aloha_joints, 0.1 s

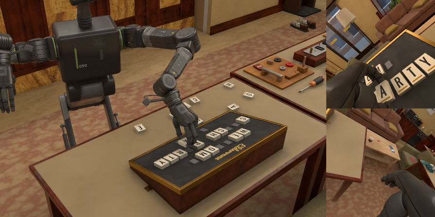R joints 124 89 -82 132 -95 93 -130, 368 -360 216, -1 0 -100, 99 -15 -1, 96, tips 15 -12 123, 21 106 124, 4 106 125, -13 107 122, -28 104 102. L joints 112 32 -112 81 52 -60 79, 702 213 106, 24 9 -97, -94 -24 -25, 40, tips 15 -16 124, 23 -72 126, 6 -72 125, -10 -42 56, -22 -41 51. Torso joints 207. Base. Camera 1721 -274 996, -78 30 -55, 36 93 0
[1.947, 0.561, -1.948, 1.406, 0.911, -1.044, 1.378, 0.42, 0.015, -0.016, 0.124, 0.023, -0.072, 0.126, 0.006, -0.072, 0.125, -0.010, -0.042, 0.056, -0.022, -0.041, 0.051, 2.169, 1.546, -1.426, 2.298, -1.653, 1.620, -2.275, 1.00, 0.015, -0.012, 0.123, 0.021, 0.106, 0.124, 0.004, 0.106, 0.125, -0.013, 0.107, 0.122, -0.028, 0.104, 0.102, 0.207, 0.000, 0.000, 0.000]

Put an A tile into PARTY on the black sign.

[1.921, 0.539, -1.946, 1.355, 0.900, -1.051, 1.405, 0.27, 0.016, -0.041, 0.119, 0.022, -0.058, 0.123, 0.006, -0.060, 0.122, -0.011, -0.042, 0.056, -0.021, -0.041, 0.052, 2.170, 1.546, -1.425, 2.299, -1.652, 1.620, -2.274, 1.00, 0.015, -0.012, 0.123, 0.021, 0.106, 0.124, 0.004, 0.106, 0.125, -0.013, 0.107, 0.122, -0.028, 0.104, 0.102, 0.207, 0.000, 0.000, 0.000]
